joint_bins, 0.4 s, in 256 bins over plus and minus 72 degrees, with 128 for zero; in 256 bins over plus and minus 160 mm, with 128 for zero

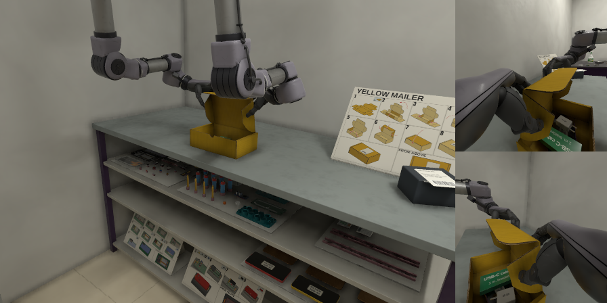R joints -1 4 96 70 -71 -42, 427 -80 172, -10 66 -75, 72 57 40, 54, tips 15 12 124, 24 80 125, 5 81 125, -14 81 122, -35 81 109. L joints 0 7 95 73 -72 -42, 429 94 172, -12 -66 -74, -71 58 -40, 54, tips 14 -12 124, 24 -81 125, 5 -80 125, -14 -81 121, -35 -81 110. Torso joints 647. Base. Camera -555 -666 406, 77 53 -34, 58 -82 3

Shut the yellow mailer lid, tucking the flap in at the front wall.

118 132 127 150 138 87 137 128 129 128 128 128 128 128 128 128 128 128 128 128 128 128 118 132 127 151 139 86 135 129 127 128 128 128 128 128 128 128 128 128 128 128 128 128 128 128 128 128
